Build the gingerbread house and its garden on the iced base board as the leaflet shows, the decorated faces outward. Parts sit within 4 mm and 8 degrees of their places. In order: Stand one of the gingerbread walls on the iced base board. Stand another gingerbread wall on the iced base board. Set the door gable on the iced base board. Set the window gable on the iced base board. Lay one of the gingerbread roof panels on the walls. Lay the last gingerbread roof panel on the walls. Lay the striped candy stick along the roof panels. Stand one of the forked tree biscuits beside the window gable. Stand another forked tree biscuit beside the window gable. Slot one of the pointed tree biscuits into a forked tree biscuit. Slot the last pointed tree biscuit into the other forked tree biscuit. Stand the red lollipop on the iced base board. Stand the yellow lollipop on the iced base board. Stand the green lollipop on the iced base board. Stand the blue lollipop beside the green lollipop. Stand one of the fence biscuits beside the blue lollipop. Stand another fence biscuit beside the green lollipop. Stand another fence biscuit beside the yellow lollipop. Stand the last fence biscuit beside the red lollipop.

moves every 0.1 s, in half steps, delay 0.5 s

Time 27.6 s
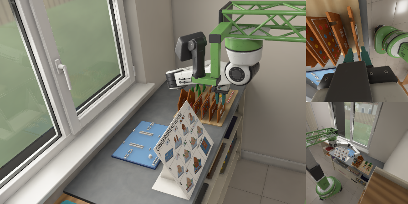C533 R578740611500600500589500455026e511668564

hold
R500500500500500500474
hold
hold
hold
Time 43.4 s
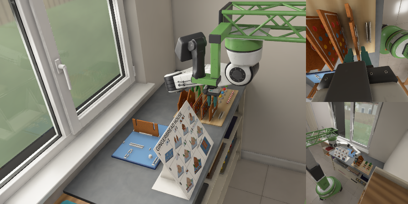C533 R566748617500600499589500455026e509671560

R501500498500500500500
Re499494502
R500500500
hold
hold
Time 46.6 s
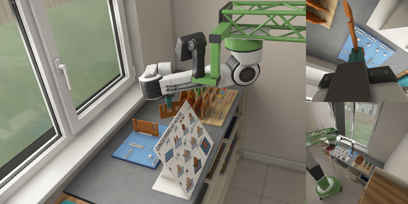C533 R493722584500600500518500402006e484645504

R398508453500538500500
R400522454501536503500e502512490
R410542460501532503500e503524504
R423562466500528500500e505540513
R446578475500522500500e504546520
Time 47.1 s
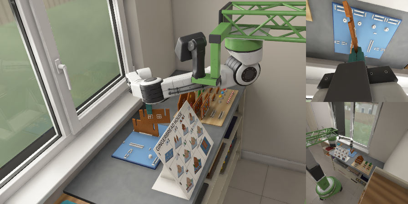C533 R465722572500600500484500401006e484644494

R467580485499514502500
R485562495
R496540500
R502518501502502501500
hold
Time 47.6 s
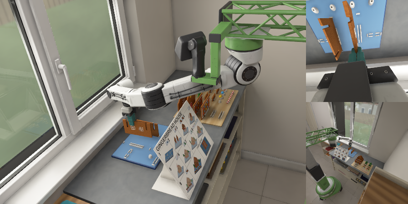C533 R443735562501600500458500409006e485652495

R500498500500500500500
hold
hold
hold
R500502500
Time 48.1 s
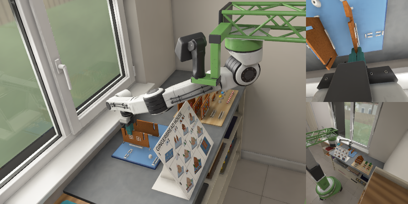C533 R441745561500600500455500411006e486658498

R500506500
R500508500
R500508500
R502508501
R502508501
R501508498
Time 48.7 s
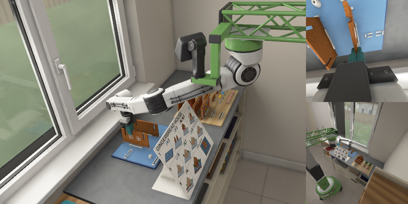C533 R441745561500600500455500411006e486658498

R501508498
hold
hold
hold
R500500500500500500512
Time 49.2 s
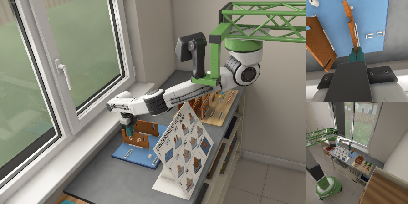C533 R441748561500600500455500411006e487660499

hold
hold
R502500501
hold
hold
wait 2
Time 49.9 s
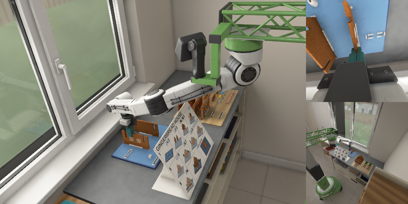C533 R441749561500600500455500411006e487660499

R500472500
R500440500500500500508
R505414504500498500500e488444483
R516404514500492500500
R533404529500484500500
R549418541500476500500
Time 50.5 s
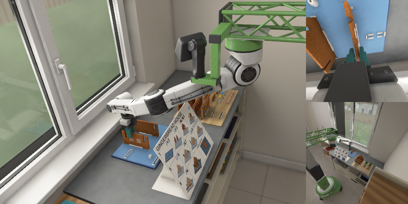C533 R441749561500600500455500411018e487660499

R563440554500470500500e494464513
R572462562501466498500e494474526
R577482567499464497500e496486538
R577494567499462497500e496494547
R578500565500462500500
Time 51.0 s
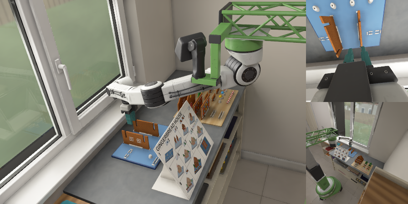C533 R446726565499600500462500407026e485648495

R578500565500462500500
R577500567500462500500
R577500567500462500500e503502561
R578500565500462500500e505502560
R578498565500462500500e508502568
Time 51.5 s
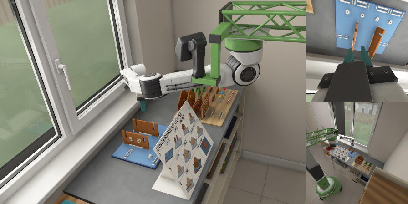C533 R466719582500600500494500400026e483642502

R577500567501464498500e511504567
R577500567500464500500e515504573
R576498564500462500500e518504575
R576498564500462500500e522506572
R575498566500462500500e526508572
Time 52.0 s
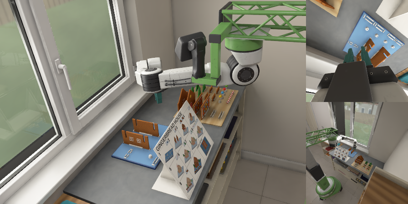C533 R489719601500600500532500405026e484643521

R577500567502462501500e530506573
R580500566502464501500e533504575
R578500565501464498500e538504575
R576498564501464498500
R571500562500464500500
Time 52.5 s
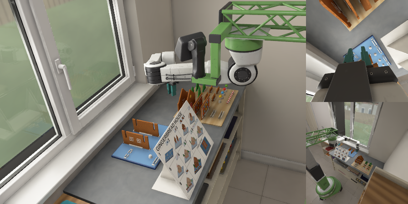C533 R507719617500600499560500420026e488644536

R556510546500472500500
R537518530500482500500
R517524515
R506524505502498501500
R500516500
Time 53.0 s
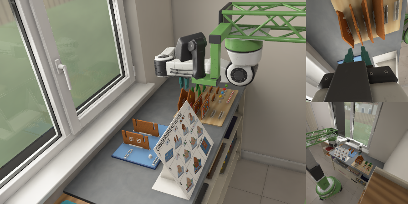C533 R528719634500600500583500444026e498645556

hold
hold
hold
hold
R499498497 B500499500
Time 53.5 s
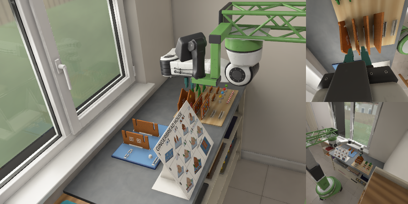C533 R534724640500600500589500455026e505649565

R498498495 B500497500
R496500494 B500496500
R495500491 B500496500
R494500489 B500494500
R493498486e490490489 B500493500
R493500486 B499492500
R491498482 B499491500
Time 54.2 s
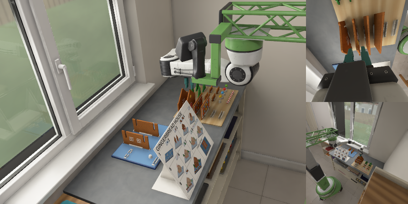C533 R534724640500600500589500454026e505649565

R491500481 B500490501
R490500480 B500488501
R488500479 B500488500
R489500477 B500487500
R486500474 B499486501
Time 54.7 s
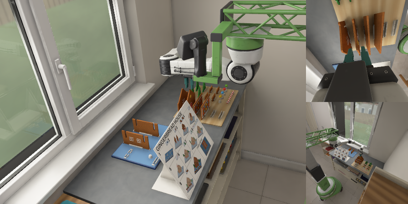C533 R534724640500600500589500454026e504648565

R488500474 B499486501
R486498474 B500485500
R484498473 B500484500
R487500472 B499484501
R485498471e486494474 B499484501
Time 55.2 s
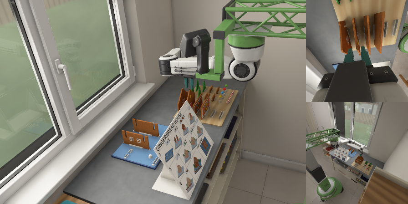C533 R534724640500600500589501455026e503648565

R483500470e486492473 B500484500
R482500472 B500483500
R486500469 B499483501
R485498471 B499484501
R485500471 B500484500
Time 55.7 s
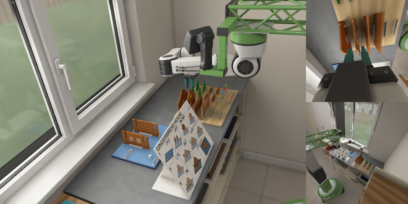C533 R534724639500600500589500455026e503649565

R485500471 B500483500
R485500471498502499500 B500484501
R485498471 B499485501
R484498473e491490473 B499485500
R488498474 B500485500
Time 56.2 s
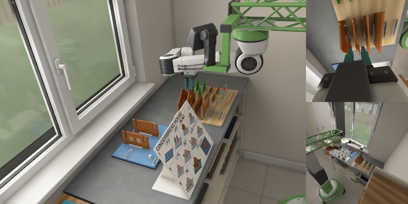C533 R534724639500600500589501455026e504648564

R487500476 B500486501
R487500476 B500487501
R489498477 B499487500
R490500480 B499488500
R491500482 B500490500
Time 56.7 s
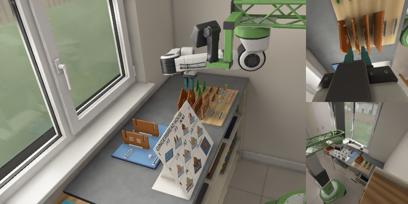C533 R534724640500600500589500454026e505647564

R490500484 B500491500
R492500485 B500491501
R495498487 B500492500
R494498488 B500494500
R495498491 B500495500
